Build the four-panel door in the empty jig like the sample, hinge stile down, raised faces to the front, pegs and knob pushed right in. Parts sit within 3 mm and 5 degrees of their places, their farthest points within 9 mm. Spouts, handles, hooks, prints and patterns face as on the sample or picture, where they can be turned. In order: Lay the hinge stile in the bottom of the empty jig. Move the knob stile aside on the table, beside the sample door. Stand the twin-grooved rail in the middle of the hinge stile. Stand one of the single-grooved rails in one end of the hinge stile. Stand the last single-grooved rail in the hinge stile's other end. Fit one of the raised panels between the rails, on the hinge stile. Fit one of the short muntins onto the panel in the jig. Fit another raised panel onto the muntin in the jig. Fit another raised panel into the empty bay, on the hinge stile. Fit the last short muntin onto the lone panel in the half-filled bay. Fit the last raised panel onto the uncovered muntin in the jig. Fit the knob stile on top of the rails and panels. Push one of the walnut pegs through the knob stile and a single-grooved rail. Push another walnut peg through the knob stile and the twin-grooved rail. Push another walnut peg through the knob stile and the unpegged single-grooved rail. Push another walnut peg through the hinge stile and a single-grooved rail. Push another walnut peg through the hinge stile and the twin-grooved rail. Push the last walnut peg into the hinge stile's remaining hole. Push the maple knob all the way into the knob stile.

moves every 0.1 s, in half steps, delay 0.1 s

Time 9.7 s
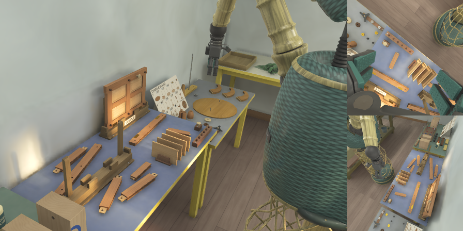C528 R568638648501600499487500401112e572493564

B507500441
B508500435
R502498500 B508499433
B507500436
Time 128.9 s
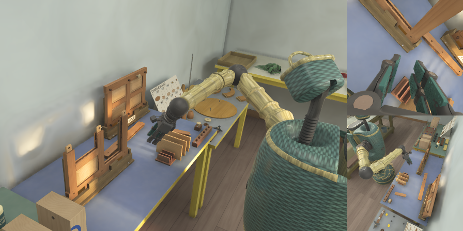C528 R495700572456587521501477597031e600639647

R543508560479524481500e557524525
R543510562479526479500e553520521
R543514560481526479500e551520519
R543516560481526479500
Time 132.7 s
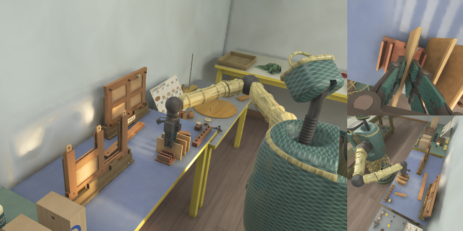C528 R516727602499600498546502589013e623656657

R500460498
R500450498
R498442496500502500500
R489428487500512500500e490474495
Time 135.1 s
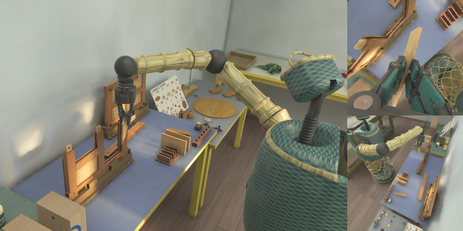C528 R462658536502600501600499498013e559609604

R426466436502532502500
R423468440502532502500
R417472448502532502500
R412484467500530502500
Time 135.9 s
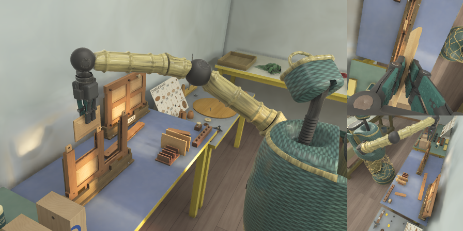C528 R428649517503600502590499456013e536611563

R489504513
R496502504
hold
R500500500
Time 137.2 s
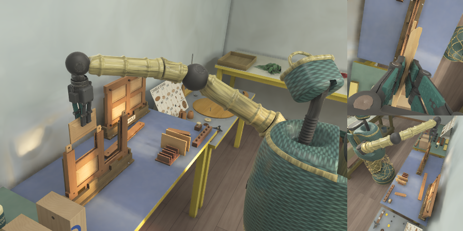C528 R424654520503600502590498455013e534615561

R500520500
R500520500
R500518500
R500516500
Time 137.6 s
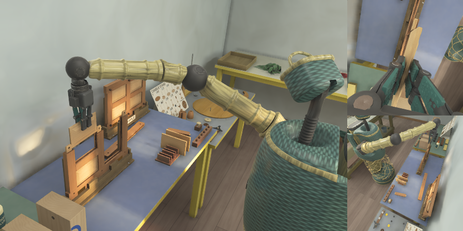C528 R424658519504600502589498455013e533616562

R500514500
R500512500
R500506500
R502502500
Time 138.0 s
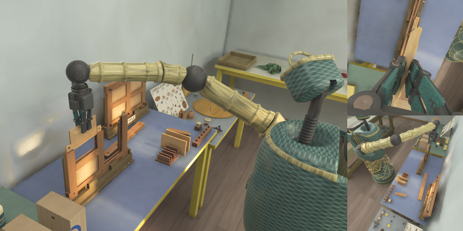C528 R424661520504600502589498455013e533618564

hold
hold
R500504500498500500500
R502516500496500502500
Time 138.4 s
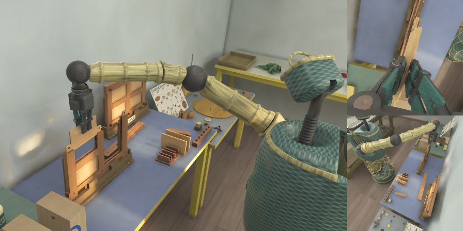C528 R424662520503600501589498455013e533618564

R502540502
R502560504498500502500
R500566504498500500500
R502558502
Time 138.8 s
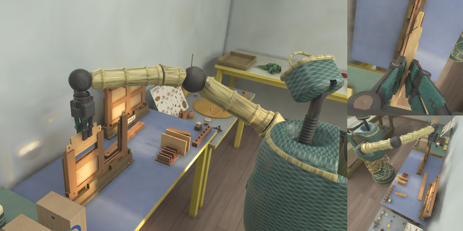C528 R425672520502600500590498456013e534621569

R502542500
R502530500
R500526500
R500526500
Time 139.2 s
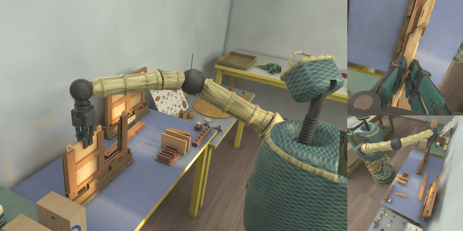C528 R425681520502600499589498455013e533625572

R500524502
R500522502
hold
R498524502
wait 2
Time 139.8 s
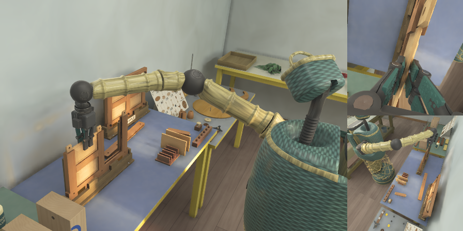C528 R425682520502600499589498455013e533625572

R500518502
R500512502
R500506502
R500502502500500498516
R500500502
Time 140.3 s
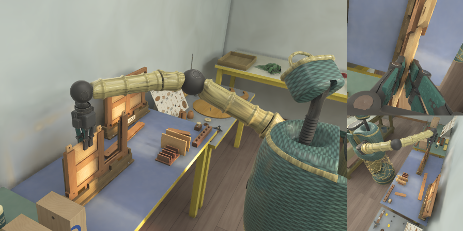C528 R425682520502600499589498455013e533625572

hold
hold
hold
hold
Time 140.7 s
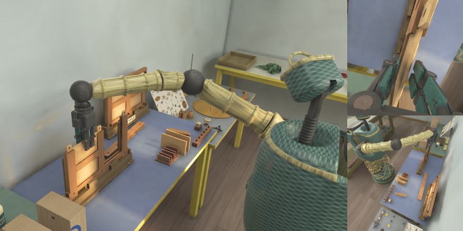C528 R425682520502600499589497455029e533625572

R500494500
R500486498
R500466498
R504450496500500502500
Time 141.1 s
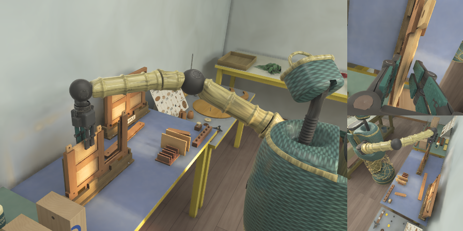C528 R425679520503600499589497455029e533625571

R521442489
R543446482500498500500
R567468486500488500500e533472550
R588492497500478500500e544478576
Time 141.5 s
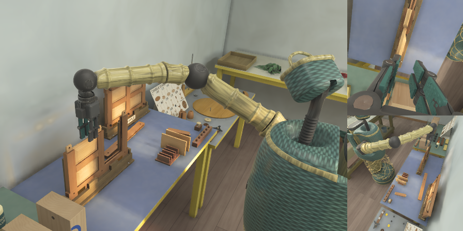C528 R431668518502600499590498457029e536618573

R593508523498472500500
R591514545498470500500
R585518559500468498500
R582522566500466498500
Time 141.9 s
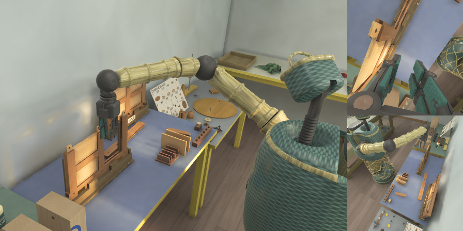C528 R451670524500600500597500477029e547614591

R578522570498468498500
R576522572498468498500e563522589
R574524576500468500500e563528585
R570526576500468500500
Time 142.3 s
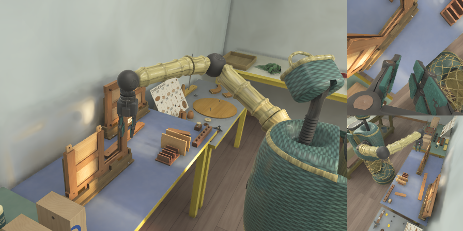C528 R468674539500600499600500501029e561616611

R568526576500466498500
R568526576500466498500
R566528579500468498500
R566528581500468500500e576536566
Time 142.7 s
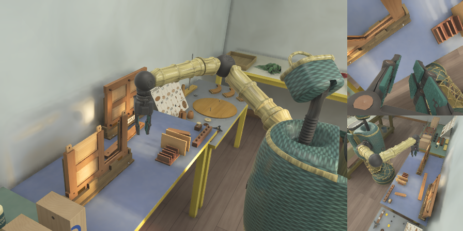C528 R483680556500600499597500526029e577621628

R564530579500468500500e575540562
R562530579500468500500e577538556
R562530577500468498500e579536550
R562532577500468500500e581536546
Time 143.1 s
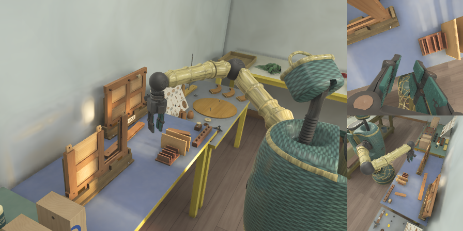C528 R497686573500600499587501549029e594629641

R560534579500470500500e582536542
R558536579500470500500e582538538
R556540577502468500500e580540534
R556544575502468500500
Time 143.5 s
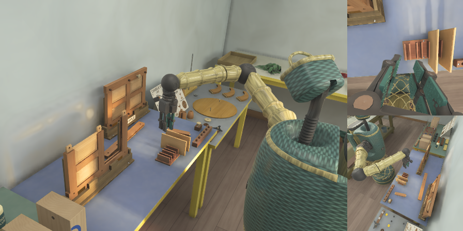C528 R510694591499600498573502568029e613638651

R554548573500468500500
R552554569500468500500
R541558558500472500500
R530558542502476500500
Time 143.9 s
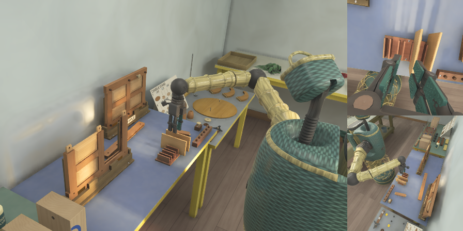C528 R522706607499600498555502584029e630646657

R517542523502484500500
R506524508500490500500
R502510502e502512502
R500502500
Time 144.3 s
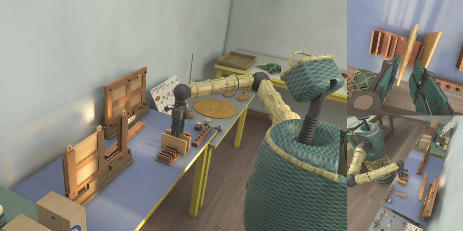C528 R525714611499600498545502589029e637651658

hold
hold
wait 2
R498500498
hold
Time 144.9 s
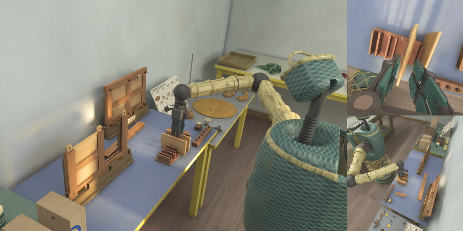C528 R525714611499600498545502589029e637652658

hold
hold
R500506498
R500514498
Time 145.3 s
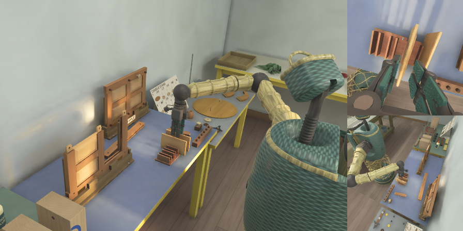C528 R525714611499600498545502589029e636652658

R500524498
R500532500
R500534500
R500534498
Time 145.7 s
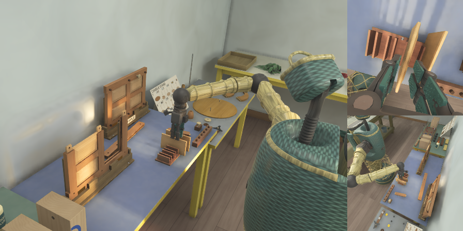C528 R525720611499600498545502589029e636653659

R500532498
R500528498
R500520500
R500510500
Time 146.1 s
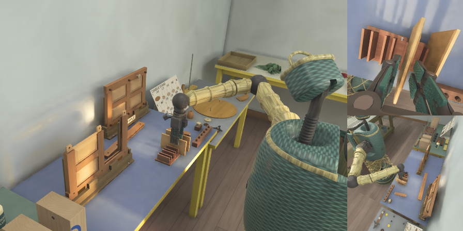C528 R525727611499600498545502589029e635655659

R500504500
hold
hold
hold
R500498498502500500471
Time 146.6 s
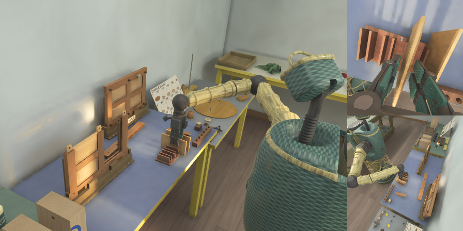C528 R525728611499600498545502589029e635656659

hold
hold
hold
hold
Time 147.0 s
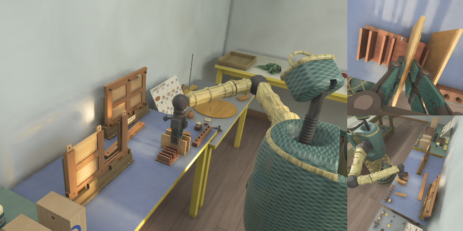C528 R525728611499600499545501589013e635656659

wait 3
R500494500
R500488500
R500472498
R500458498e504492500
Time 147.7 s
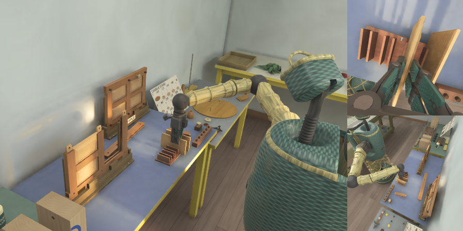C528 R525726611499600499545502589013e635655659

R500446498500502500500
R498438496498504500500
R489426487500516500500
R479418475500528500500
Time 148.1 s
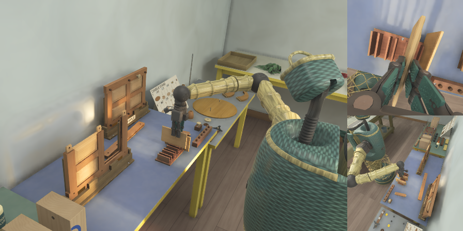C528 R524714611499600498548502588013e636652658

R466416462500534498500
R457420452500536498500e443462485
R451426449500538500500
R449432447500538500500
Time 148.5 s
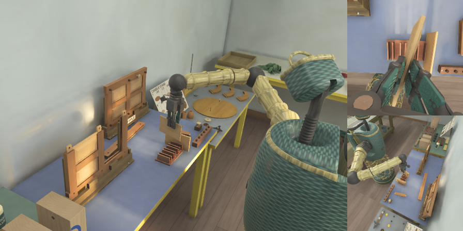C528 R517696602499600499569502572013e627643656

R447432445500538500500
R445436443500538500500
R443438441498538500500
R443440441498536500500e432460464
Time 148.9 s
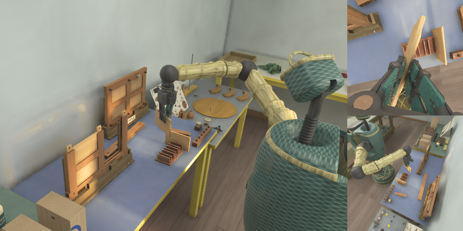C528 R505682590499600499587501549013e613633650

R441442443500536500500e432460460
R439444443500538500500e432458456
R437444441500538500500
R435446441500536500500
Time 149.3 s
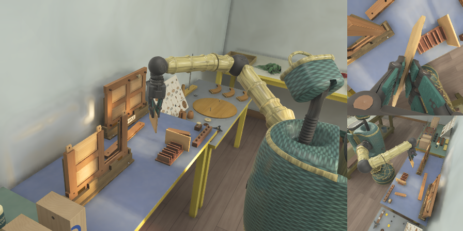C528 R492669578500600498598501522013e597623641

R433448444500538500500
R433448446500538502500
R431450448500536502500e439468439
R427452450500536500500e434474435
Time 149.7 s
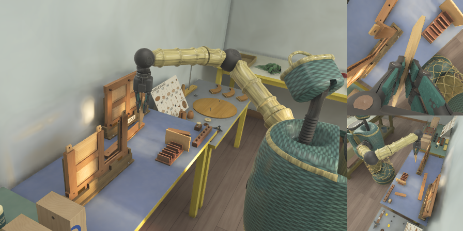C528 R477658566499600498600500494013e583613628

R421458452500538500500
R416464458500538502500
R414476473500536502500
R415488491500532500500
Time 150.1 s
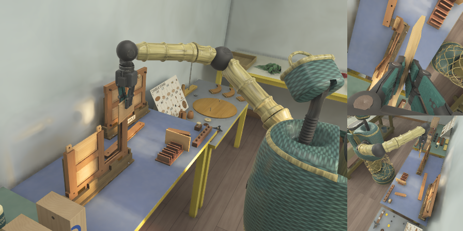C528 R459649556500600498594500466013e568607612

R430502508500520500500
R451512517500508502500
R475510515
R489506511
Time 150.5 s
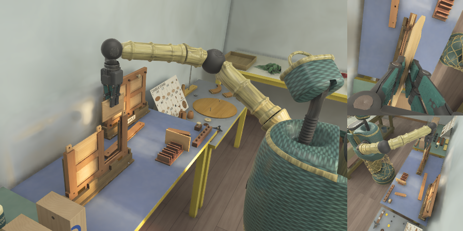C528 R446649557500600498589499454013e558608601

hold
hold
hold
hold
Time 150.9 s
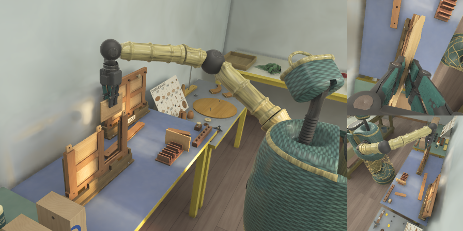C528 R445650558499600498589500454013e557609601

hold
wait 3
R502506500
R502512500
R500514500
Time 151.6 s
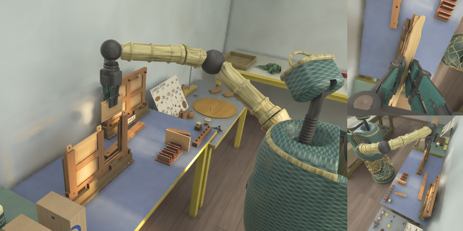C528 R445651558499600498589500454013e557609601

R500512500500500502500
R500514498
R500518498
R500522498
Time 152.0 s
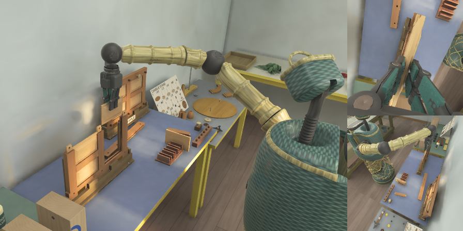C528 R445654558498600498589501454013e558610603

R500520500
R500516500
R500514500
R500514500
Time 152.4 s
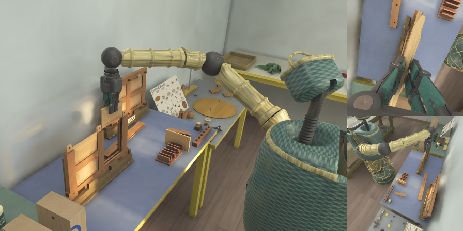C528 R445659558498600498589501454013e557612604

R500514500e498512506
R502508500
hold
hold
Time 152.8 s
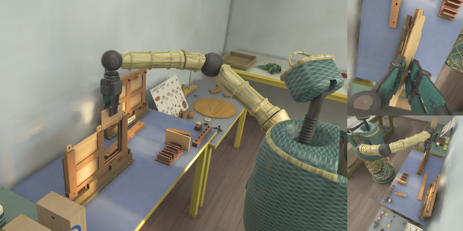C528 R445661558498600498589501454013e557614605

hold
hold
R500504498502500498500
R500510496
R498526496504500498500
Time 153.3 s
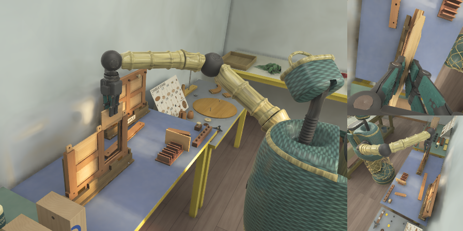C528 R445662558499600499589500454013e557614604

R498544496
R500564498502500500500
R500576500
R500580500
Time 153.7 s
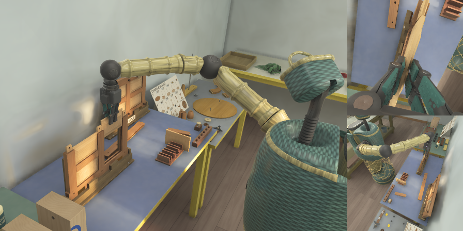C528 R445673558499600501589501454013e556617605

R500580500
R500580500e491540515
R500580502
R500578500
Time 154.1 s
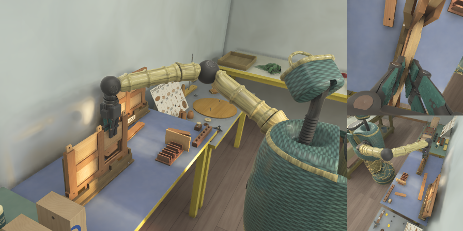C528 R445691558499600500589501454013e554624608

R500572500
R500554498
R502538500
R502524500
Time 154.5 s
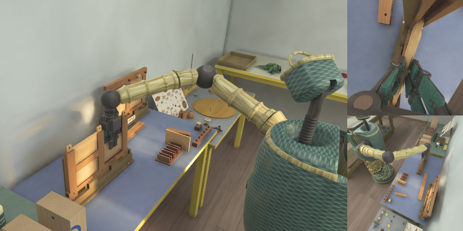C528 R445706558499600500589501454013e552631610

R500520498
R500514498
R500508500
hold
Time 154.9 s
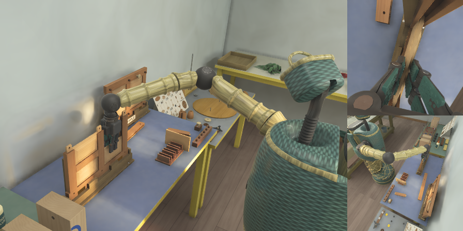C528 R445709558499600500589501454013e552633610

hold
R500502500500500500516
hold
hold
hold
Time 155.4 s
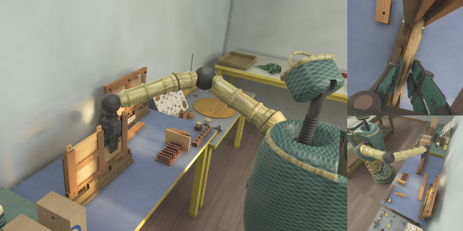C528 R445710558499600501589501454029e552633610

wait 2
R500494498
R500484498
R500462498
R504446498
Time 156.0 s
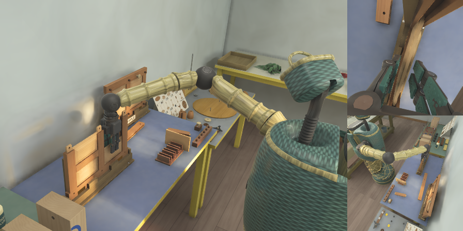C528 R445708558499600500589501454029e552633610

R523440489
R549446477500496500500e529468516
R575458480500484500500e542474534
R592472493500474498500e559478549
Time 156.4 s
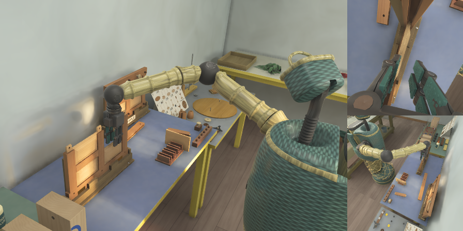C528 R450697555499600501589501455029e556626611

R599486519500468498500e569488560
R594496543500464498522e578500568
R588504563500464498500e580512570
R580508576500464498500e584518570
